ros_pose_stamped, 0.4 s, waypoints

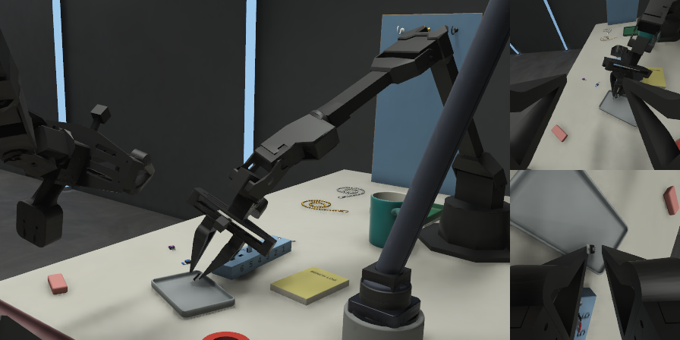R 295 42 29, 33 43 -84, 80 35 49, 16. L 304 164 208, 31 -89 -34, -94 -24 -23, 66. Camera -307 598 367, 65 -73 -21, -75 -67 2
right_pose: {position: {x: 0.2948, y: 0.0420, z: 0.0287}, orientation: {x: 0.495, y: 0.822, z: 0.279, w: 0.030}}
right_gripper: {position: 0.0160}
left_pose: {position: {x: 0.3042, y: 0.1644, z: 0.2084}, orientation: {x: 0.603, y: -0.553, z: 0.506, w: 0.273}}
left_gripper: {position: 0.0660}

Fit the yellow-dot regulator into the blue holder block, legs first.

right_pose: {position: {x: 0.2938, y: 0.0376, z: 0.0339}, orientation: {x: 0.494, y: 0.824, z: 0.277, w: 0.030}}
right_gripper: {position: 0.0414}
left_pose: {position: {x: 0.3043, y: 0.1643, z: 0.2086}, orientation: {x: 0.603, y: -0.553, z: 0.506, w: 0.272}}
